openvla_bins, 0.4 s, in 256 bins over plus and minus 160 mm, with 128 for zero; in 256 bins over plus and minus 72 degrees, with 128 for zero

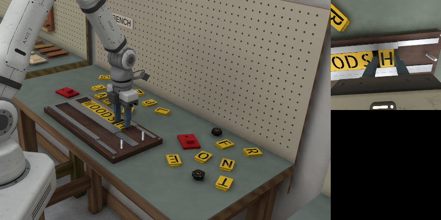R -144 37 1308, -4 90 44, 67 35 -65, 43. Base. Camera 651, 6 -90 -43

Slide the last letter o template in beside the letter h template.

181 123 94 128 123 126 111 128 128 128
